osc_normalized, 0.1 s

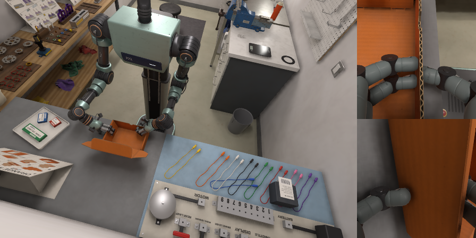R 417 -117 878, -5 71 -70, -5 70 71, 22, tips 0 -15 123, 12 24 134, -12 24 133. L 332 33 897, 5 -75 -66, -100 -4 -4, 0, tips 0 10 129, 12 -5 130, -12 -5 130. Base. Camera 863 344 1914, -56 -7 -83, -27 96 10

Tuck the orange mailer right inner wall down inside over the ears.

[0.001, 0.003, -0.001, 0.010, -0.001, 0.004, 0.89, 0.000, -0.008, 0.013, 0.000, 0.000, 0.000, 0.000, -0.003, -0.010, 0.000, 0.000, 0.000, 0.000, 0.000, 0.000, 1.00, 0.000, 0.000, 0.000, 0.000, 0.000, 0.000, 0.000, 0.000, 0.000, 0.000, 0.000, 0.000]
